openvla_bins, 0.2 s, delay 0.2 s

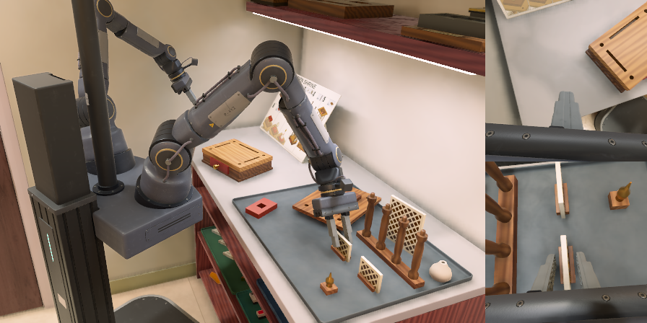R 261 208 1116, 18 98 -7, -93 15 -33, 29. L -190 -237 1729, 49 78 38, -4 46 -89, 0. Base. Camera 707, 1 -91 -42

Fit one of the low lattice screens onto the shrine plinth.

128 128 128 128 128 128 0 128 128 128 128 128 128 0 128 128 128
